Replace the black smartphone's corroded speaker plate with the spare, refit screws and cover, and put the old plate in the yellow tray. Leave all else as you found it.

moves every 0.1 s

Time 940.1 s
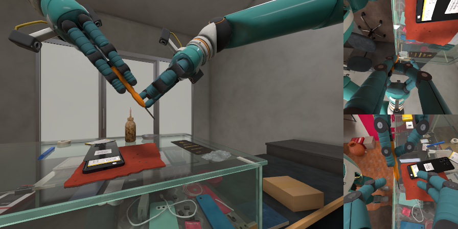C500 R489490303434570472463503593069t500457641i512544644m488544644e598443295 L477482302562576517466507594000t500494638i512484657m488480657e395457236 E478500

R513487505t500489507i500509504m500509504
R511489504502498500500 L499500500500502501500
R505499500512490500500e501495497 L494502502501510508500
R499510496522481499500t500499500 L488503504502519516500
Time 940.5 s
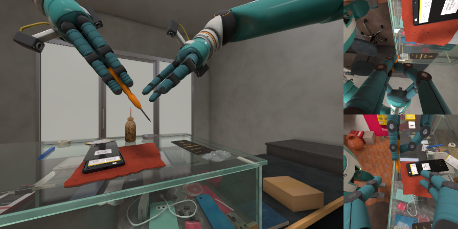C500 R492488304437573474454492588083t500450646i512550646m488551646e601442293 L475483303557581512475503597000t500494638i512484657m488480657e396456238 E478500

R497515494527476498500 L486505506502523520500
R497516493528476498500 L486505506503524521500
R497516493528476498500 L486504505503524521500
R496515492528476498500e492494501 L486504504503523521500
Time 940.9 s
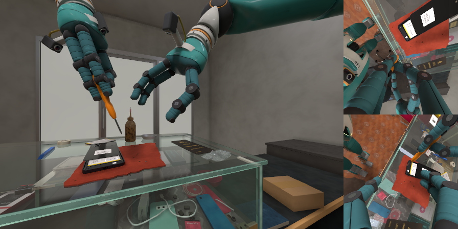C500 R491495302446583485426462555084t500449646i512550646m488551646e597441295 L468485305531595499511497599000t500494638i512484657m488480657e407451246 E478500

R496516492528476498500e493493500 L487506504503523521500
R497516493527476498500e494494500 L487507504503523520500
R497516493527476499500 L489509503502519517500
R497516493527476499500 L492510502502514513500
